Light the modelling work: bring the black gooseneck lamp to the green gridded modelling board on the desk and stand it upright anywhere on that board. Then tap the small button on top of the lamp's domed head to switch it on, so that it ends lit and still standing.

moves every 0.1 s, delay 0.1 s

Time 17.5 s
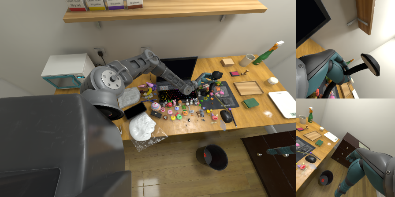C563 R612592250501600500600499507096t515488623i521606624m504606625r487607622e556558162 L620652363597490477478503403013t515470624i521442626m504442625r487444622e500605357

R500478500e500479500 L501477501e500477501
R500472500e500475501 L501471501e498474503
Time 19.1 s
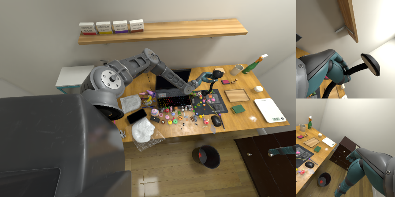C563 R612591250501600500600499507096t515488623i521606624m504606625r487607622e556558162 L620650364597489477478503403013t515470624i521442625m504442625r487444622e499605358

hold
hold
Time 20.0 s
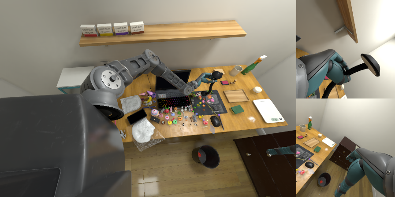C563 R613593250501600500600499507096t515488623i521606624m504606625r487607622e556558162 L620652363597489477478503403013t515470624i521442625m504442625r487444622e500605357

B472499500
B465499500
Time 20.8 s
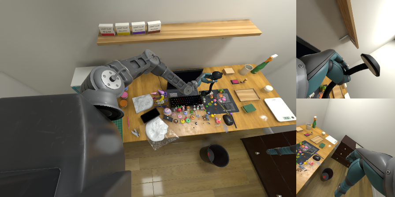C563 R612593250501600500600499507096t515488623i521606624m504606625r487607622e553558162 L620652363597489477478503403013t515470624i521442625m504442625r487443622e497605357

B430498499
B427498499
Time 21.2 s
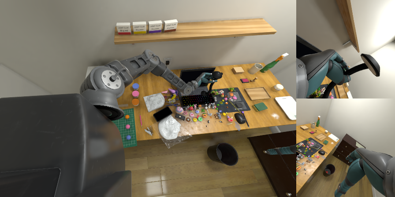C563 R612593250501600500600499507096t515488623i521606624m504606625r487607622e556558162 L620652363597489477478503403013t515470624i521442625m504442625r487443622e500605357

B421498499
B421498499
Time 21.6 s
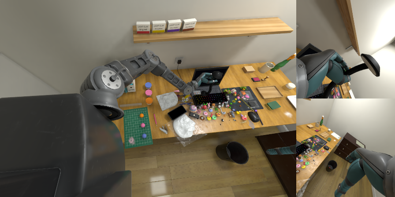C563 R612593250501600500600499507096t515488623i521606624m504606625r487607622e552558162 L620652363597489477478503403013t515470624i521442625m504442625r487443622e496605356

B423498499
B425498499
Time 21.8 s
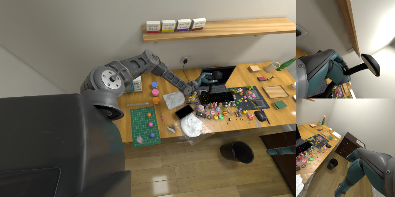C563 R612593250501600500600499507096t515488623i521606624m504606625r487607622e552558162 L620652363597489477478503403013t515470624i521442625m504442625r487444622e496605357

B427497499
B431497500
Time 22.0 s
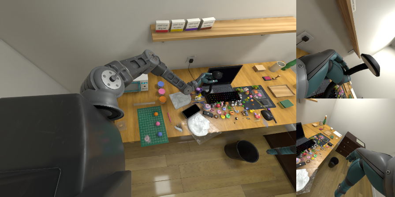C563 R612593250501600500600499507096t515488623i521606624m504606625r487607622e553558162 L620652364597489477478503403013t515470624i521442625m504442625r487443622e497605356

B434498499
B439498499
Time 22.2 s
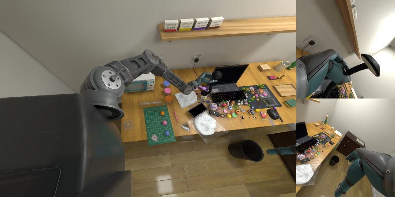C563 R612593250501600500600499507096t515488623i521606624m504606625r487607622e556558162 L620652363597489477478503403013t515470624i521442625m504442625r487444622e500605357

B444498499
B449498500
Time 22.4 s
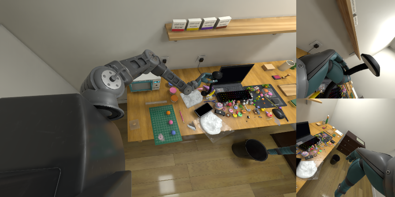C563 R612593250501600500600499507096t515488623i521606624m504606625r487607622e554558162 L620652363597489477478503403013t515470624i521442625m504442625r487443622e498605357

B454499500
B461499500
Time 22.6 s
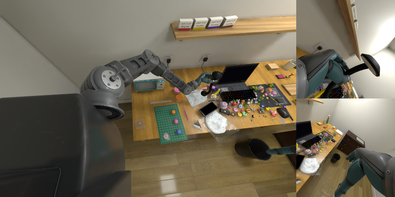C563 R612593250501600500600499507096t515488623i521606624m504606625r487607622e556558162 L620652363597489477478503403013t515470624i521442625m504442625r487443622e500605357

B467499500
B474499500
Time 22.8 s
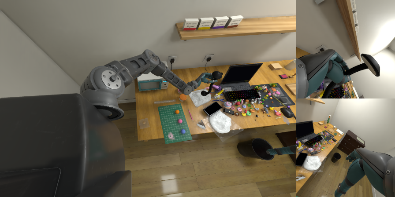C563 R612593250501600500600499507096t515488623i521606624m504606625r487607622e555558162 L620652363597490477478503403013t515470624i521442625m504442625r487443622e499605357

hold
hold
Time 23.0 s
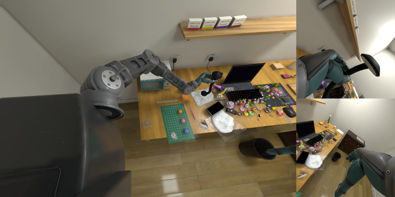C563 R612593250501600500600499507096t515488623i521606624m504606625r487607622e556558162 L620652363597490477478503403013t515470624i521442625m504442625r487444622e500605357

hold
hold
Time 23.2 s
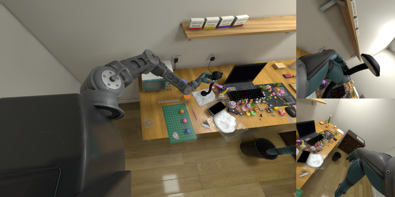C563 R612593250501600500600499507096t515488623i521606624m504606625r487607622e556558162 L620652363597490477478503403013t515470624i521442625m504442625r487443622e500605357

hold
hold
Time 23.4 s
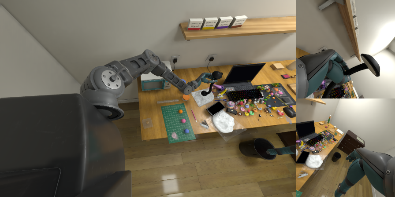C563 R613592250501600500600499507096t515488623i521606624m504606625r487607622e556558162 L620652363597489477478503403013t515470624i521442625m504442625r487444622e500605357

hold
L492502494500502500500
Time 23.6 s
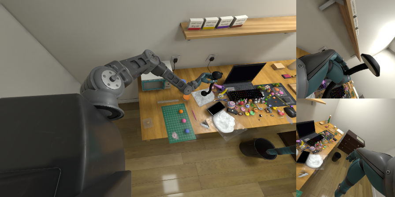C563 R612593250501600500600499507096t515488623i521606624m504606625r487607622e556558162 L620652363597489477478503403013t515470624i521442625m504442625r487444622e500605357

L482505486500504500500
L470509477500507500500
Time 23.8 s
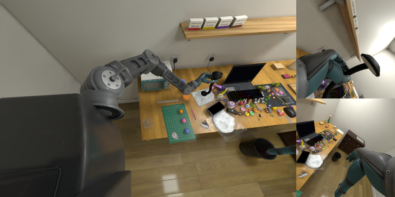C563 R612593250501600500600499507096t515488623i521606624m504606625r487607622e556558162 L619652363597489477477503403013t515470624i521442625m504442625r487443622e499605357

L463510472500508500500
L459511468500509500500
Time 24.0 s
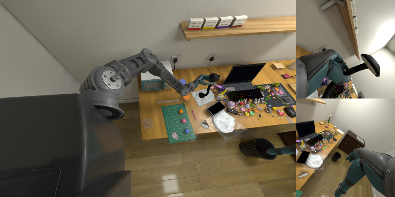C563 R612593250501600500600499507096t515488623i521606624m504606625r487607622e556558162 L612654357595489471471503404013t515470624i521442625m504442625r487443622e494604360

L458511467500510500500i499510497r501505498
L458511467500510500500e484494508
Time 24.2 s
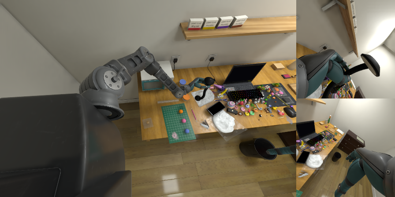C563 R612593250501600500600499507096t515488623i521606624m504606625r487607622e556558162 L605656352594490467467503406013t515470624i521442625m504442625r487443622e491603361

L458511468500510500500e487494507
L459511468500510499500
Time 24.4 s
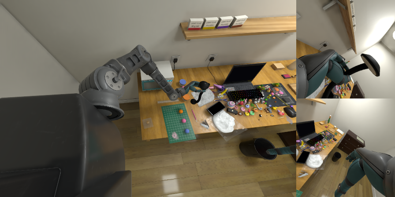C563 R612593250501600500600499507096t515488623i521606624m504606625r487607622e556558162 L595658343591490460460503409013t515470624i521442626m504442625r488444622e487602364

L459512468501510499500
L459512467501510500500
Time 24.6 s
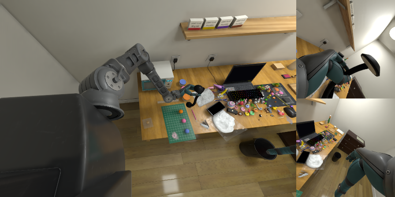C563 R612592250501600500600499507096t515488623i521606624m504606625r487607622e556558162 L586661337588489453453503412013t515470624i521442626m504442625r488444622e484601365

L460515468500509500500
L465525472500508500500
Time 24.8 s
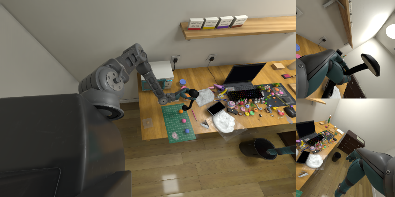C563 R612592250501600500600499507096t515488623i521606624m504606625r487607622e556558162 L580662332585490449449504414013t515470624i521442626m504442625r488444622e483601365

L472535478500507500500
L484539487e508525485
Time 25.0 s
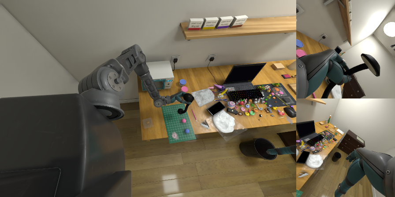C563 R612592250501600500600499507096t515488623i521606624m504606625r487607622e556558162 L572667326583490445445504417013t515470624i521442626m504442625r488444622e481603364

L493537495500502500500
L500529499
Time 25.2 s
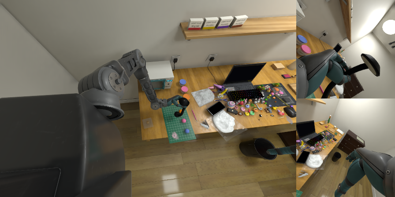C563 R612592250501600500600499507096t515488623i521606624m504606625r487607622e556558162 L568675322580490442442504419013t515470624i521442626m504442625r488444622e482608361

L500522500
L500511500
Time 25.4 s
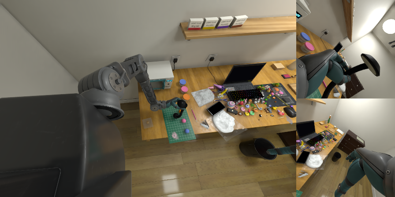C563 R612592250501600500600499507096t515488623i521606624m504606625r487607622e556558162 L567682322580489441441504419013t515470624i521442626m504442625r488444622e484614357

hold
hold
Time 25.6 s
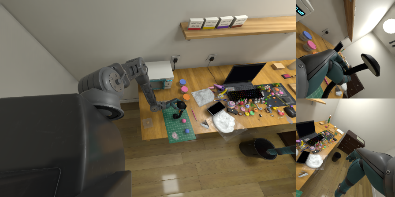C563 R612592250501600500600499507096t515488623i521606624m504606625r487607622e556558162 L567684322580489441441504419013t515470624i521442626m504442625r488444622e485615357

hold
hold
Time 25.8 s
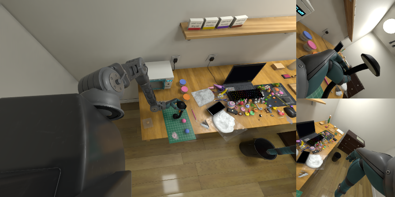C563 R612592250501600500600499507096t515488623i521606624m504606625r487607622e556558162 L567684322580490441441504419013t515470624i521442626m504442625r488444622e485615356

hold
L501500501
hold
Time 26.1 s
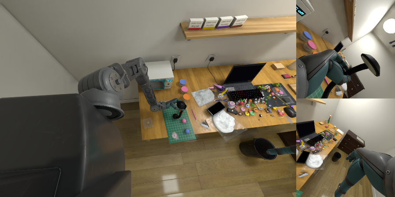C563 R612592250501600500600499507096t515488623i521606624m504606625r487607622e556558162 L567684322580490441441504419013t515470624i521442626m504442625r488444622e485615357

hold
L501499500
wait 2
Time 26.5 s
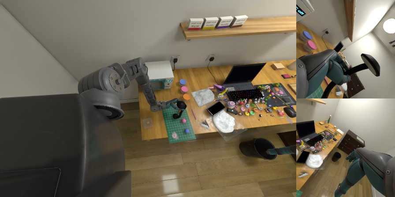C563 R612592250501600500600499507096t515488623i521606624m504606625r487607622e556558162 L568684322580490441441504419013t515470624i521442626m504442625r488444622e485615356

L500500500
L500502500499500499500
L500505500499500498500
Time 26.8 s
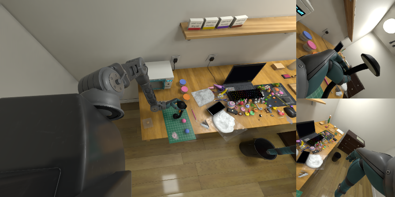C563 R612592250501600500600499507096t515488623i521606624m504606625r487607622e556558162 L568684322580490441441504419013t515470624i521442626m504442625r488444622e485615356

L500506499
L500505500499500499500
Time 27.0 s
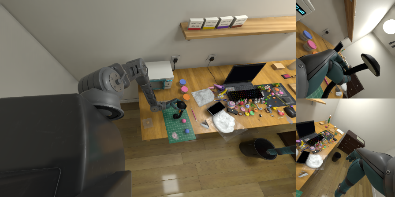C563 R612592250501600500600499507096t515488623i521606624m504606625r487607622e556558162 L568685322580488441441505419013t515470624i521442626m504442625r488444622e485617355

L500503501
L500502501
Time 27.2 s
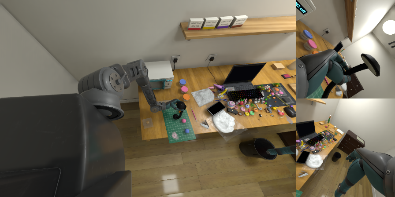C563 R612592250501600500600499507096t515488623i521606624m504606625r487607622e556558162 L568686322580487441441504419013t515470624i521442626m504442625r488444622e485618355

L500502500
L499502500
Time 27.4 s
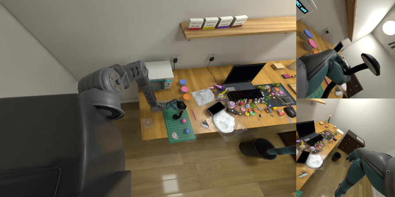C563 R612592250501600500600499507096t515488623i521606624m504606625r487607622e556558162 L568686322580487441441504419013t515470624i521442626m504442625r488444622e485618354

L499503500
hold
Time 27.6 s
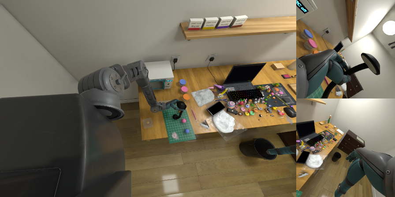C563 R612592250501600500600499507096t515488623i521606624m504606625r487607622e556558162 L568686322580486441441504419013t516470624i521442626m504442625r488444622e485618354

L499502499
L499501499
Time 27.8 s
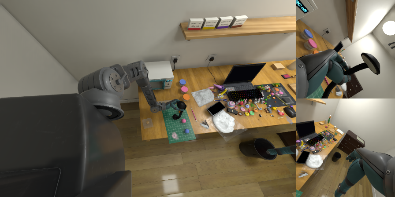C563 R612592250501600500600499507096t515488623i521606624m504606625r487607622e556558162 L568687322580486441441504419013t516470624i521442626m504442625r488444621e485618354

hold
hold
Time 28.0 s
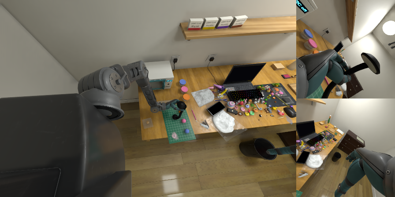C563 R612592250501600500600499507096t515488623i521606624m504606625r487607622e556558162 L568687322580486441441504419013t516470624i521442626m504442625r488444621e485618354

hold
hold
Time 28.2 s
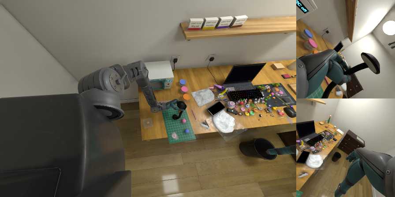C563 R612592250501600500600499507096t515488623i521606624m504606625r487607622e556558162 L568687322580486441441504419013t516470624i521442626m504442625r488445621e485618354

hold
Lt499482495i499511496r500503498
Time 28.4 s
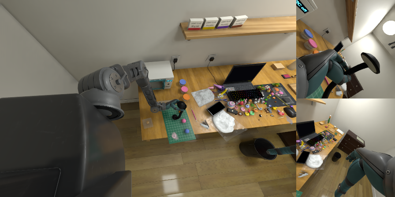C563 R612592250501600500600499507096t515488623i521606624m504606625r487607622e556558162 L568687322580487441441504419013t516470624i521442626m504443625r488445621e485618354

hold
hold
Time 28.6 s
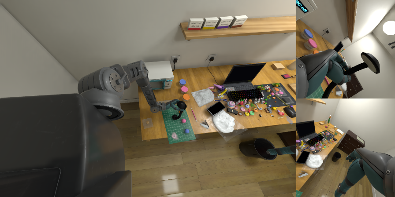C563 R612592250501600500600499507096t515488623i521606624m504606625r487607622e556558162 L568687322580487441441504419013t516470624i521442626m504443625r488445621e485618354

hold
hold
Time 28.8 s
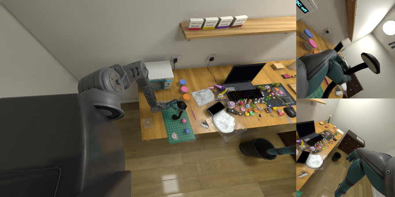C563 R612592250501600500600499507096t515488623i521606624m504606625r487607622e556558162 L568687322580487441441504419013t516470625i521442626m504443625r488445621e485618354

hold
Lt498482494r500502499
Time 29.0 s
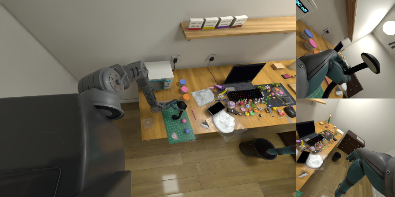C563 R612592250501600500600499507096t515488623i521606624m504606625r487607622e556558162 L568687322580487441441504419013t516470625i521442626m504443625r488445621e485618354

hold
hold
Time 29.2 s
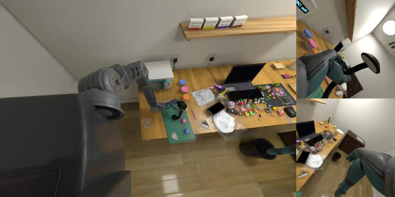C563 R612592250501600500600499507096t515488623i521606624m504606625r487607622e556558162 L568687322580487441441504419013t516470625i521442626m504443625r487445621e485618354

hold
hold
L497500500501500499500
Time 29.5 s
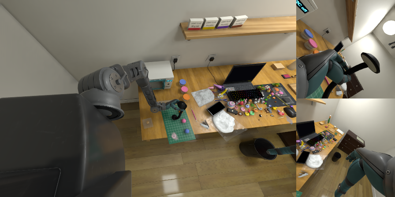C563 R612592250501600500600499507096t515488623i521606624m504606625r487607622e556558162 L568687322580487441441504419013t516470625i521442626m504443625r487445621e485618354

L495500499501500497500
L494500499501500496500
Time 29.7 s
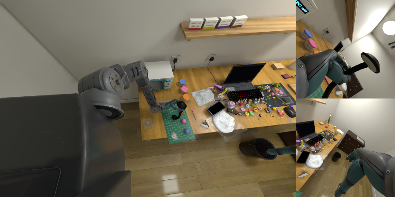C563 R612592250501600500600499507096t515488623i521606624m504606625r487607622e556558162 L567687322580486441441506419013t516470625i521442626m504443625r487445621e485619354

L495500498501500496500
L497500498501500497500
